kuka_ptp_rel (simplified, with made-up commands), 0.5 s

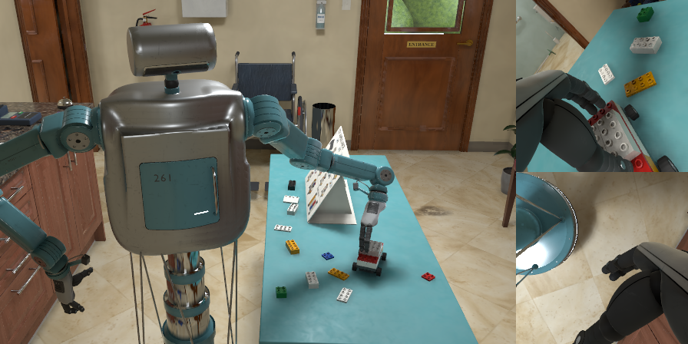R joints -14 74 -61 117 -138 46 -96, -3 -303 767, -73 41 -55, 45 -33 -83, 96, tips 15 -12 123, 21 106 124, 4 106 125. L joints -40 31 67 56 88 -90 -118, -12 607 811, 0 0 -100, -83 56 0, 76, tips 15 -2 124, 21 -92 125, 4 -93 125. Torso joints 390. Base. Camera 1344 -51 1707, -90 19 -40, 21 98 0

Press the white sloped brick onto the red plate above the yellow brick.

R: PTP_REL {A1 0.02, A2 -0.02, A3 0.01, A4 0.05, A5 -0.02, A6 0.10, A7 0.05}
L: PTP_REL {A1 -8.39, A2 -16.63, A3 3.32, A4 27.57, A5 1.17, A6 -0.75, A7 9.26}
L: GRIP(75.3)
